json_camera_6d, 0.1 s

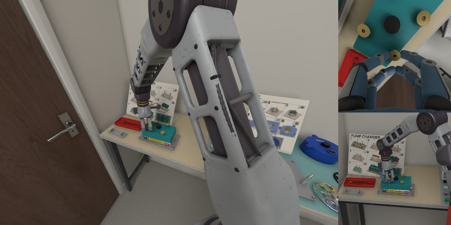R -131 83 661, 0 84 55, 29 52 -80, 19, tips 18 -17 147, 18 18 147, -18 7 143, -18 -5 142. Base. Head -18 33. Camera 541, 0 -84 -54
{"arm": {"position": [-0.131, 0.083, 0.661], "rotation": [0.956, -0.160, 0.247, 0.295, 0.522, -0.800], "gripper": 0.019, "thumb": [0.018, -0.017, 0.147], "index": [0.018, 0.018, 0.147], "middle": [-0.018, 0.007, 0.143], "ring": [-0.018, -0.005, 0.142]}, "base": [0.000, 0.000, 0.000], "head": [-0.319, 0.574]}

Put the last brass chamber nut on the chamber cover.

{"arm": {"position": [-0.131, 0.089, 0.664], "rotation": [0.956, -0.161, 0.247, 0.295, 0.523, -0.800], "gripper": 0.004, "thumb": [0.018, -0.002, 0.141], "index": [0.018, -0.003, 0.138], "middle": [-0.018, -0.002, 0.139], "ring": [-0.018, 0.003, 0.138]}, "base": [0.000, 0.000, 0.000], "head": [-0.316, 0.574]}
